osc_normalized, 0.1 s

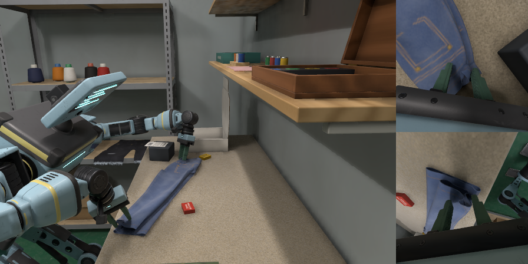R 430 -194 40, 19 44 -88, -86 -36 -37, 37. L 545 393 35, -18 -28 -94, -54 83 -15, 37. Base. Camera 756 -986 561, -9 96 -27, 100 9 -1

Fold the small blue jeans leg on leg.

[-0.009, -0.004, 0.009, 0.000, 0.000, 0.000, 0.24, -0.007, 0.006, 0.005, 0.000, 0.000, 0.000, 0.24, 0.000, 0.000, 0.000]
